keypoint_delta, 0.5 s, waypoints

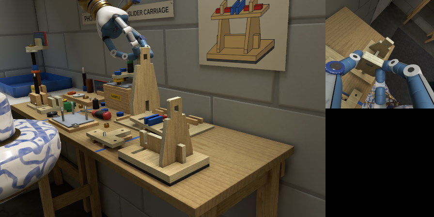R -69 62 746, 56 68 -46, -63 -1 -78, 24, tips 0 -42 153, 8 6 144, -7 5 143. Base. Camera 331, -1 27 96, 100 5 0

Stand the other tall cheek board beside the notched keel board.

R502527476479497467491497495t500509499i497496498m503496498
